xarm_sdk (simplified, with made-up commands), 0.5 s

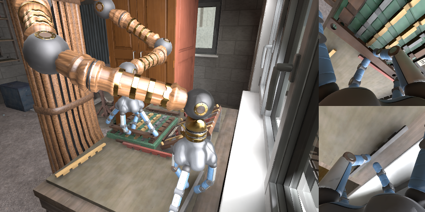R 786 -424 66, 0 0 -100, 98 -18 0, 16, tips 0 -18 179, 146 0 158, 0 18 179, -146 0 158. L 446 -179 80, -1 0 -100, 9 100 0, 17, tips 0 17 178, 139 0 163, 0 -19 178, -133 0 168. Base. Camera 845 -893 531, -31 87 -38, 94 33 -1
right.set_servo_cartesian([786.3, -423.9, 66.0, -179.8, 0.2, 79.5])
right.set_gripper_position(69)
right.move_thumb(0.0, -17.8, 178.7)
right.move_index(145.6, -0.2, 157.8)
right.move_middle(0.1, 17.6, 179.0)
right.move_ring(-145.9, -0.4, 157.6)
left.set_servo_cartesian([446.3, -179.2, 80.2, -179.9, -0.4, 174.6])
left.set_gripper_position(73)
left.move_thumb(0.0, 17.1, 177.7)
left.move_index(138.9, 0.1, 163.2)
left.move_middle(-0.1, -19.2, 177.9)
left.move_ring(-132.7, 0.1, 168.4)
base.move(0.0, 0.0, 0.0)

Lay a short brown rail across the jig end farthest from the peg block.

right.set_servo_cartesian([786.8, -423.5, 60.0, -179.8, 0.1, 79.6])
right.move_thumb(0.0, -17.0, 178.9)
right.move_index(144.8, -0.2, 158.6)
right.move_middle(0.1, 17.3, 179.1)
right.move_ring(-146.1, -0.4, 158.0)
left.set_servo_cartesian([447.2, -178.4, 77.9, -179.5, -0.2, 174.1])
left.set_gripper_position(9)
left.move_thumb(0.0, -6.1, 162.0)
left.move_index(139.8, 0.1, 162.7)
left.move_middle(0.0, 14.7, 153.8)
left.move_ring(-138.4, 0.0, 163.5)
base.move(0.0, -0.1, 0.0)
